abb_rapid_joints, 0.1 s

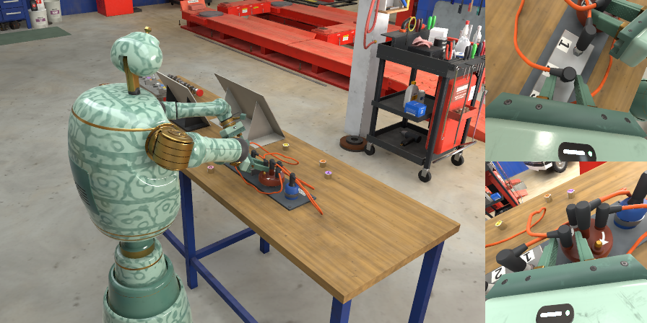R joints 75 -11 -116 59 50 -103 -28, 598 4 73, 84 -35 -42, -39 -92 0, 34. L joints 61 31 -57 65 108 -78 147, 599 166 81, 16 -55 -82, -96 -27 -1, 34. Torso joints 361. Base. Camera -483 -1319 1038, 52 71 -48, 81 -59 0
T_ROB_R: MoveAbsJ [74.9,-10.5,-115.6,58.7,50.0,-103.4,-28.0], vmax, fine, tool0;
T_ROB_R: g_MoveTo 34.0;
T_ROB_L: MoveAbsJ [61.2,31.4,-57.3,65.2,108.4,-78.0,147.0], vmax, fine, tool0;
T_ROB_L: g_MoveTo 33.6;
Set_torso [360.8];
Set_base [0.0,0.0,0.0];

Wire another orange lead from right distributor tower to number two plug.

T_ROB_R: MoveAbsJ [74.9,-10.2,-115.1,60.4,50.6,-105.3,-27.1], vmax, fine, tool0;
T_ROB_L: MoveAbsJ [61.2,32.3,-57.1,66.2,109.0,-78.5,147.3], vmax, fine, tool0;
T_ROB_L: g_MoveTo 33.9;
